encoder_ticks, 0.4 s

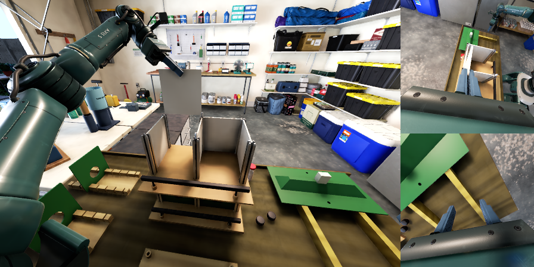R joints 98 63 -108 68 -83 81 16, 503 -497 155, 0 0 -100, -20 -98 0, 57. L joints 117 38 -86 40 -45 100 -59, 572 265 517, 15 -73 -67, -98 -20 0, 3. Torso joints 489. Base. Head 19 31. Camera 114 30 570, 81 28 -51, 33 -94 0
3157,2769,823,2827,1106,2972,2224,57,3375,2483,1075,2501,1534,3187,1372,3,489,0,0,2048,2268,2396

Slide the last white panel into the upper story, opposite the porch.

3157,2769,823,2827,1106,2972,2225,57,3355,2510,1078,2550,1533,3161,1376,0,489,0,0,2048,2268,2396
